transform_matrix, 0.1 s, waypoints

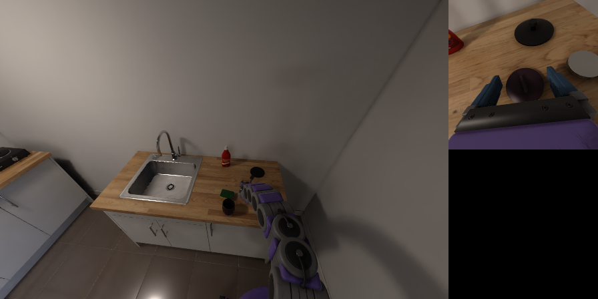R 812 31 36, 79 -16 -59, -19 -98 0, 94. Base. Head 6 39. Camera 62 150 981, 77 8 -63, 10 -99 0
matrix: 0.580 -0.194 0.791 0.812 -0.113 -0.981 -0.158 0.031 0.807 0.002 -0.591 0.036; gripper: 0.094
base: 0.000 0.000 0.000
head: 0.101 0.680

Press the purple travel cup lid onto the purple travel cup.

matrix: 0.580 -0.192 0.791 0.809 -0.112 -0.981 -0.156 0.034 0.807 0.002 -0.591 0.024
head: 0.097 0.681
